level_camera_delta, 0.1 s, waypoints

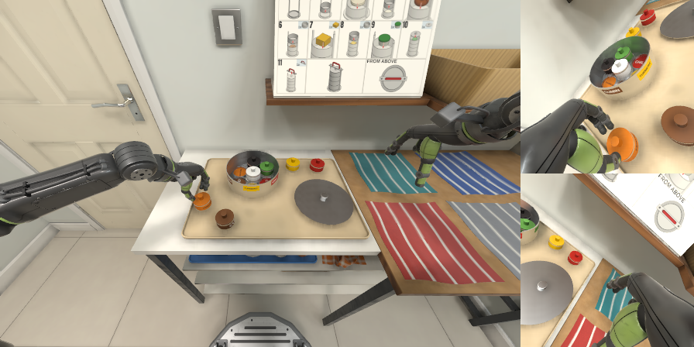R 361 281 331, 0 100 0, 0 0 100, 96, tips 15 -12 123, 23 106 124, 6 106 125, -10 40 66, -21 39 60. L -199 423 365, -1 100 -1, -42 -1 -91, 35, tips 14 -22 124, 24 -72 126, 6 -72 126, -10 -40 66, -22 -39 60. Base. Head 0 43. Camera 1282, 0 68 73, 100 0 0

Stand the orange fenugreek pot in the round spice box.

R501500500t500500500i500500500m500500500r500500500l500500500 L500512500500500500501t500500500i500500500m500500500r500500500l500500500 B500500500 E497499
